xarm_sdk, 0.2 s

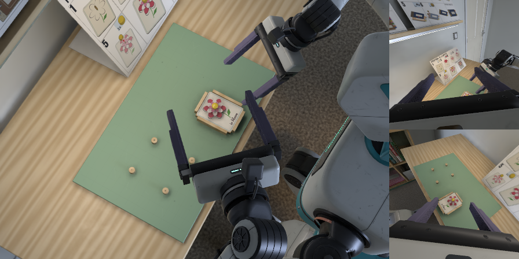R 396 -31 164, 33 50 -80, 84 -55 0, 100. L 360 159 438, 71 -59 -38, -64 -77 2, 128. Camera 222 424 1235, 17 -26 -95, -81 -58 2
right.set_servo_cartesian([396.3, -30.8, 164.3, 179.7, -36.9, 57.0])
right.set_gripper_position(666)
left.set_servo_cartesian([360.4, 159.3, 438.3, 177.1, -67.8, -36.9])
left.set_gripper_position(850)

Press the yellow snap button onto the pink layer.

right.set_servo_cartesian([394.3, -34.2, 167.9, 179.9, -36.6, 56.9])
left.set_servo_cartesian([360.6, 159.4, 438.2, 177.2, -67.8, -36.9])
